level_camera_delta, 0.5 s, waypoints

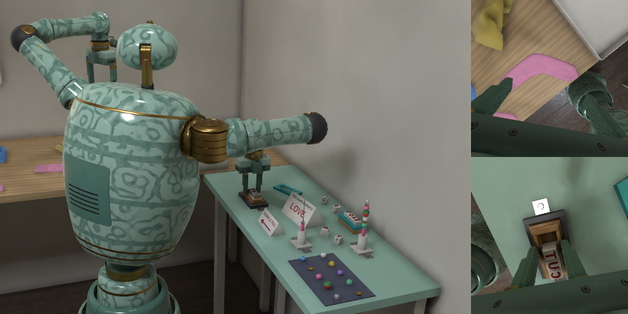R 77 785 1755, 0 100 0, 94 0 33, 36. L -477 488 2022, 0 100 0, 80 0 -60, 110. Base. Camera 823, 1 36 93, 100 -3 0

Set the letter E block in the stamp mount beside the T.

R526447464500459501500 B500500500
